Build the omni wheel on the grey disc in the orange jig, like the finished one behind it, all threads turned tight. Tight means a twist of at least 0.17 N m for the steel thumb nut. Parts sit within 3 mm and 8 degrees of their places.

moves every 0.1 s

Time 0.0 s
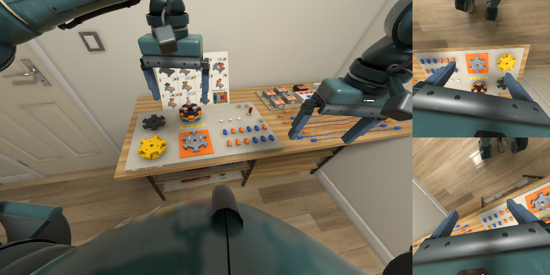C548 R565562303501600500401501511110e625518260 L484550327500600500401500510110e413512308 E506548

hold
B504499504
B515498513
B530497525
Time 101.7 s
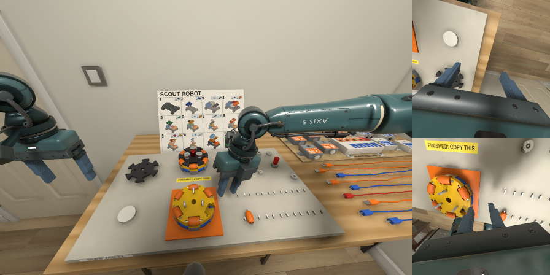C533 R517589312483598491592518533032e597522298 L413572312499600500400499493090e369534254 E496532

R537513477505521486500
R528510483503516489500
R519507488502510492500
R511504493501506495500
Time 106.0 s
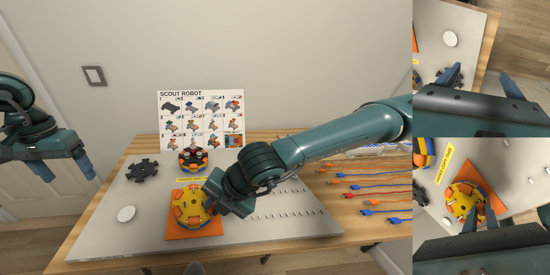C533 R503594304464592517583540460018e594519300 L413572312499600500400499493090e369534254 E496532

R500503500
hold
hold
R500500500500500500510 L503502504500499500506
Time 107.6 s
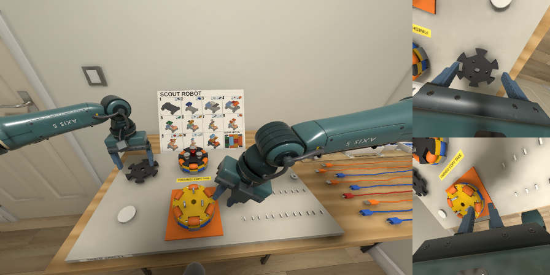C533 R512586307465593512592537484030e604519292 L437591343499600499402499483096e389536286 E496532

R526506524506461493500e517531497 L504503506
R528507525507459493500e513532499 L502502504
R530507527507457492500e507521500
R531507529507455492500e502510501
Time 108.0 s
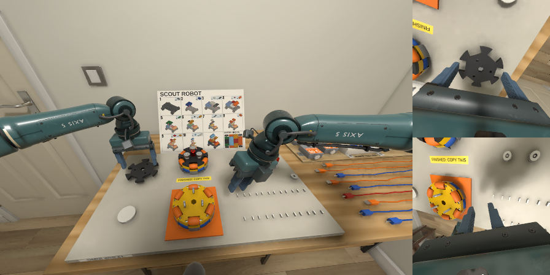C533 R523589316470595501589528536030e609531291 L438592345499600499402499482096e391536287 E496532

R532507529508453492500 L500500500
R533507530508453492500
R532507530508454492500
R532508530507454492500
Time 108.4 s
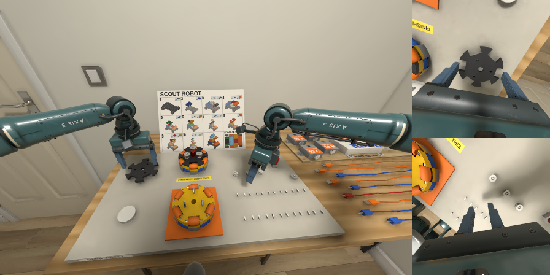C533 R537591329483598494547513587030e609533293 L438592345499600500402499482096e391536287 E496532

R531507530507455492500e495501505
R529506528507458492500e497500503
R523505523506467494500e498501502
R516504516504477496500e499501501
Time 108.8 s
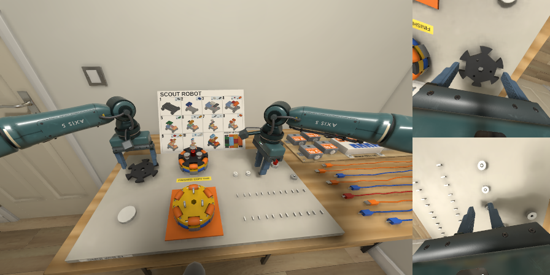C533 R551595342498600498482502598030e607535294 L438592345499600500402499482096e391536287 E496532

R510502510502485497500e500500500
R505500506501492498500e500500500
R502500503501497499500e500500500
Re501500499
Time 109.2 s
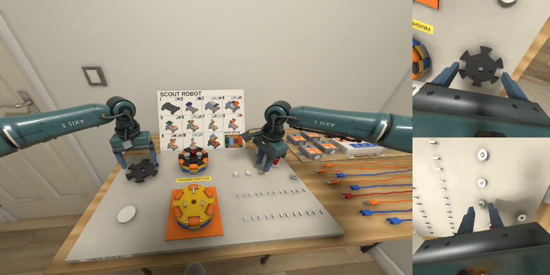C533 R554595345502600500467501594030e607535294 L438592345499600500402499482096e391536287 E496532

hold
hold
hold
L499502503
L498506506
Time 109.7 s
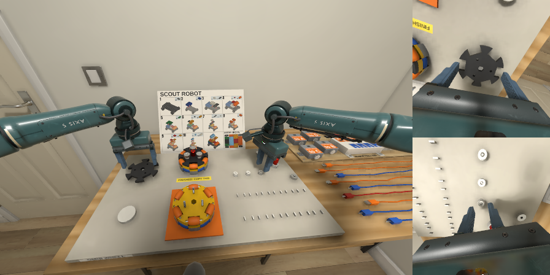C533 R554595345502600500467501595030e607535294 L438593346499600500402499482096e391536288 E496532

L498511508
L498514507
L499514504
L500513501
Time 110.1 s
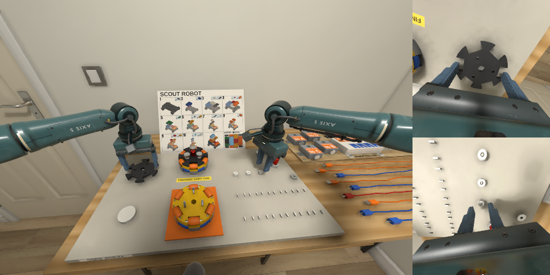C533 R554595345502600500467501595030e607535294 L437599348499600500402499482096e392539289 E496532

L501510500
L500506500
L500503500
L500501500501499500474
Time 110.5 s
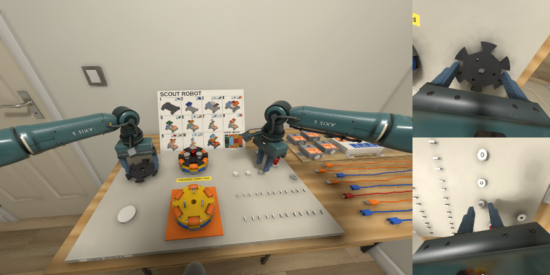C533 R554595345502600500467501595030e607535294 L438601348499600500402499482096e392540289 E496532

hold
L500499500500500500500
hold
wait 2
L500499500
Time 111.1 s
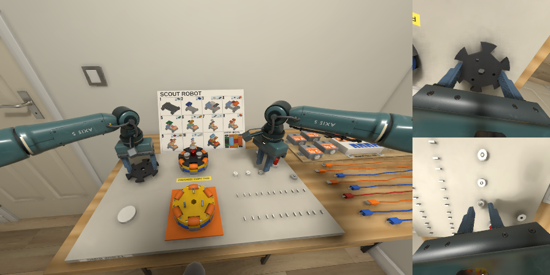C533 R554595345502600500467501595030e607535294 L438601348499600500402499482081e392540289 E496532

L500494500
L500486500
L500474500
L503464498500499500500
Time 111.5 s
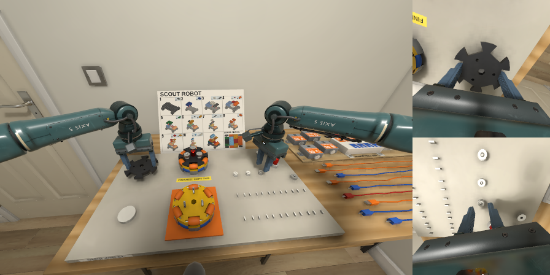C533 R554595345502600500467501595030e607535294 L438595348499600500402499482081e392537289 E496532

L517465488500496500500e503480499
L532474476500493500500
L543486469500491500500
L547495467499490500500
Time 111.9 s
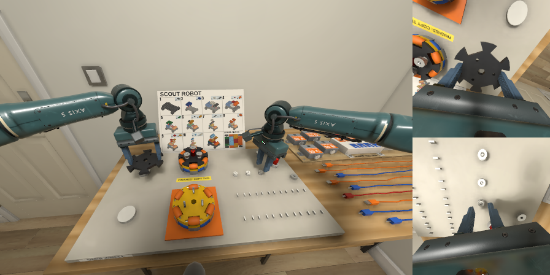C533 R554595345502600500467501595030e607535294 L450583340499600501404499472081e394531289 E496532

L548500466499489500500
L549500465500489499500
L549500465500489499500
L547500466500489500500
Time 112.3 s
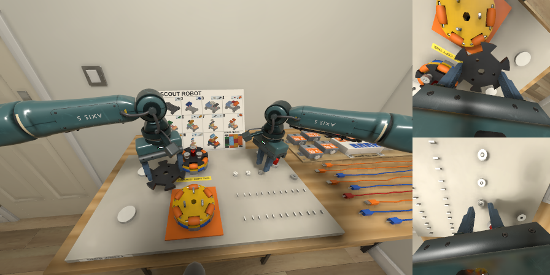C533 R554595345502600500467501595030e607535294 L471583324499600501410499457081e402528294 E496532

L544500468500490500500e528490513
L539499472499491499500e528491511
L529500479499493499500e522494508
L520501486500495500500
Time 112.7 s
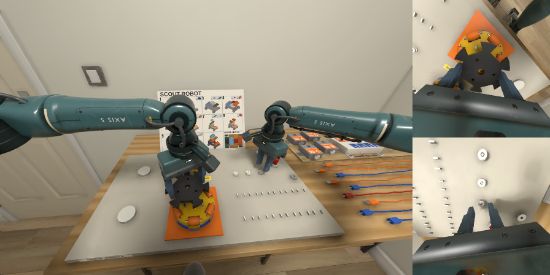C533 R554595345502600500467501595030e607535294 L488583312499600500416499446081e414525299 E496532

L511503492
L504505497
hold
hold
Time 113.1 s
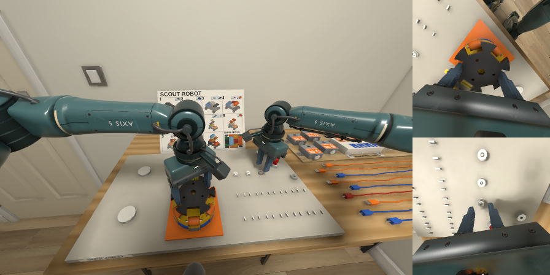C533 R554595345502600500467501595030e607535294 L491585310499600500417499444081e417525300 E496532

hold
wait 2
L500502500
L500503500500499500500
L500503501
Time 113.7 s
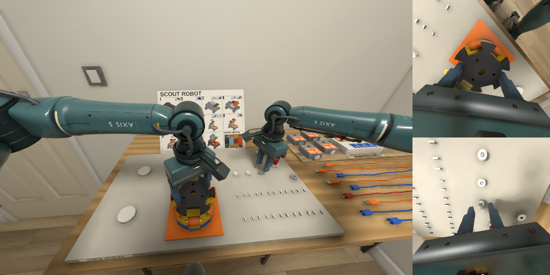C533 R554595345502600500467501595030e607535294 L491585310499600500418499443081e416525300 E496532

L500503501
L500504500501500500500
L500505500
L500505500
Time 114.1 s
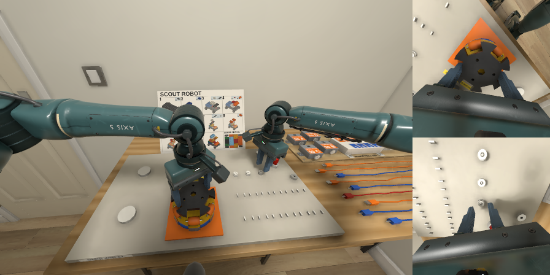C533 R554595345502600500467501595030e607535294 L490587310499600501418500443081e416526301 E496532

L500505500
hold
hold
hold
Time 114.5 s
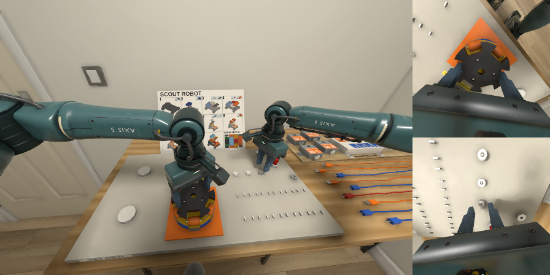C533 R554595345502600500467501595030e607535294 L491588310499600501418500443081e416527301 E496532

L500503500
L500506500
L500508500
L500508500
